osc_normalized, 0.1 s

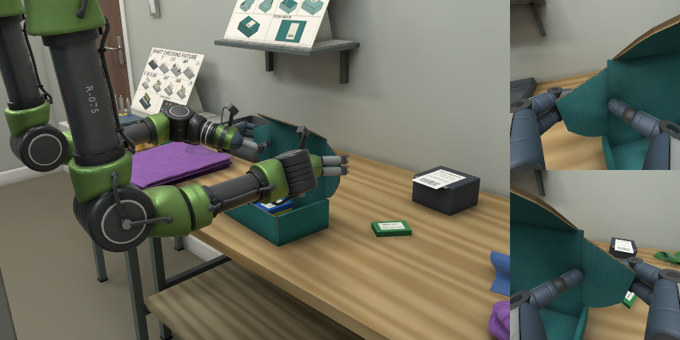R 640 -125 164, 96 19 -21, 23 -96 17, 33, tips 0 -25 129, 12 25 130, -12 24 131. L 641 119 164, 96 -20 -21, -23 -96 -17, 33, tips 0 25 130, 12 -25 131, -12 -25 131. Base. Camera -138 -955 575, 53 77 -35, 82 -58 -4

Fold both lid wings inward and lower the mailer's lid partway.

[-0.005, 0.004, -0.009, -0.022, 0.000, -0.104, 0.48, 0.000, 0.000, 0.000, 0.000, 0.004, 0.007, 0.000, 0.000, 0.000, -0.011, -0.008, -0.008, 0.017, 0.003, 0.091, 0.48, 0.000, 0.000, 0.000, 0.000, 0.000, 0.000, 0.000, 0.000, 0.000, 0.000, 0.000, 0.000]
